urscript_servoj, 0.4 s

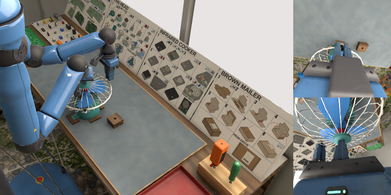R joints -24 -11 130 18 -91 -30, 384 -7 218, 29 46 -84, -86 52 -1, 0. L joints -26 24 84 0 -109 26, 520 -1 171, 0 0 -100, -1 -100 0, 12. Torso joints 762. Base. Camera -65 -974 1131, 46 55 -70, 78 -62 3
servoj([-0.4141, -0.1894, 2.2674, 0.3129, -1.5859, -0.5321]) # right
rq_move(255) # right
servoj([-0.4548, 0.4148, 1.4731, 0.0019, -1.8939, 0.4470]) # left
rq_move(223) # left
set_torso([0.762])
set_base([0.000, 0.000, 0.0000])

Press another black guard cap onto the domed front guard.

servoj([-0.4166, -0.1891, 2.2374, 0.3094, -1.5768, -0.5353]) # right
rq_move(254) # right
servoj([-0.4532, 0.4216, 1.4619, 0.0015, -1.8883, 0.4453]) # left
rq_move(182) # left
set_torso([0.761])
set_base([0.000, 0.000, 0.0002])
